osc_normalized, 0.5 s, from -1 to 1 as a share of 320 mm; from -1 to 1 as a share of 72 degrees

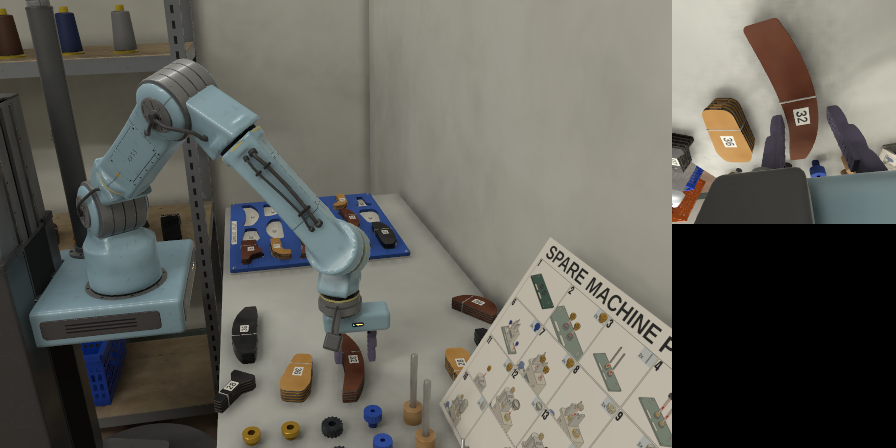R 467 -367 813, 0 0 -100, 100 -6 0, 43. Base. Camera 350 -1164 1367, 13 92 -37, 99 -15 -3

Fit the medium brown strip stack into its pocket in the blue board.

[0.000, 0.000, -0.021, 0.000, 0.000, 0.000, -0.20, 0.000, 0.000, 0.000]
